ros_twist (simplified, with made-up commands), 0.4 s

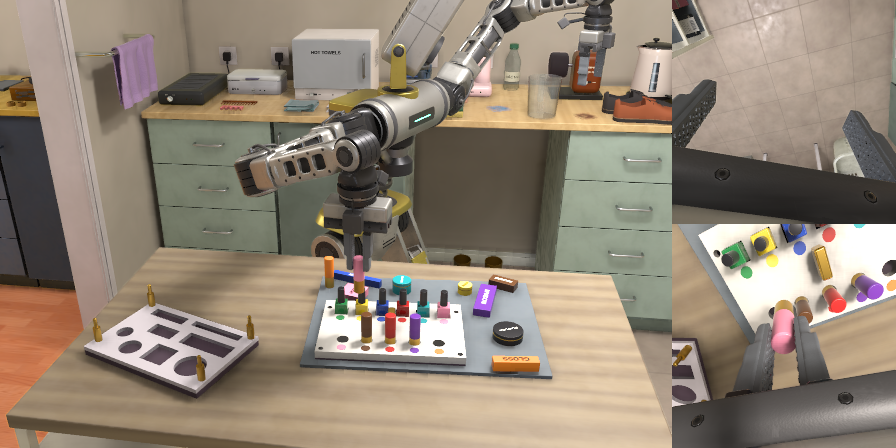R 323 -556 167, 0 1 -100, 93 37 0, 18. L 381 398 326, 0 0 -100, 0 100 0, 110. Base. Camera 964 -1427 738, -57 71 -42, 79 61 -2

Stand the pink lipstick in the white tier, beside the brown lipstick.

right_twist: {linear: {x: -0.015, y: -0.092, z: -0.140}, angular: {x: 0.00, y: 0.00, z: 0.01}}
right_gripper: {position: 0.015}
left_twist: {linear: {x: 0.000, y: 0.000, z: 0.000}, angular: {x: 0.00, y: 0.00, z: 0.00}}
left_gripper: {position: 0.110}
cmd_vel: {linear: {x: 0.000, y: 0.000}, angular: {z: 0.000}}
